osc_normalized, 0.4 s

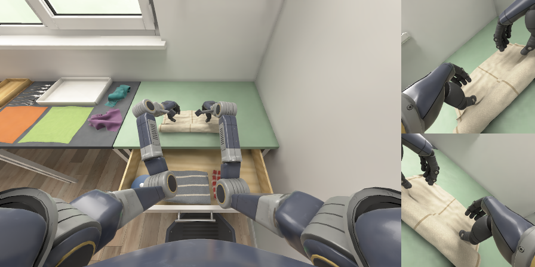R 623 -28 871, 15 15 -98, 96 23 18, 40, tips 15 18 124, 21 73 125, 4 73 125, -13 74 122, -28 76 109. L 623 139 871, 14 -18 -97, -94 30 -19, 36, tips 14 -21 124, 21 -73 126, 4 -73 125, -13 -73 122, -28 -75 110. Base. Head 0 54. Camera 107 0 1426, 58 0 -81, 0 -100 0

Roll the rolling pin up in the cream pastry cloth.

[0.004, 0.003, 0.137, 0.000, 0.000, 0.000, 0.18, 0.000, 0.000, 0.000, 0.000, 0.000, 0.000, 0.000, 0.000, 0.000, 0.000, 0.000, 0.000, 0.000, 0.000, 0.000, 0.012, -0.001, 0.136, 0.000, 0.000, 0.000, 0.16, 0.005, 0.011, 0.000, 0.000, -0.007, 0.000, 0.000, -0.012, 0.000, 0.000, -0.012, 0.000, 0.000, -0.012, 0.000, 0.000, 0.000, 0.000, 0.000, 0.000]
